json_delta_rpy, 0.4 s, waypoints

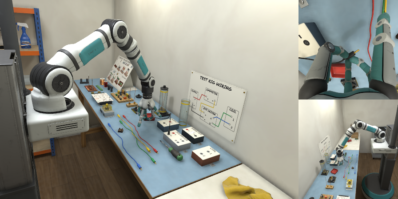R 609 231 56, 1 -3 -100, -31 95 -4, 7, tips 0 -12 132, 100 -33 140, 6 9 132, -7 10 132, -100 -32 140. Base. Camera 2 -814 665, 47 80 -36, 87 -48 7

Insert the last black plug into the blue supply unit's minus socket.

{"arm": {"position": {"x": -9.5, "y": 30.1, "z": 17.1}, "rotation": {"roll": 0.7, "pitch": 0.3, "yaw": -27.9}, "grip": 0.00, "thumb": {"thumb_x": 0.0, "thumb_y": 8.0, "thumb_z": -6.0}, "index": {"index_x": -0.2, "index_y": 0.2, "index_z": 0.4}, "middle": {"middle_x": -5.0, "middle_y": -6.5, "middle_z": -5.5}, "ring": {"ring_x": 5.0, "ring_y": -6.5, "ring_z": -5.5}, "little": {"little_x": 0.1, "little_y": 0.1, "little_z": 0.3}}, "base": {"forward": -0.1, "left": 0.1, "turn_left": 0.0}}
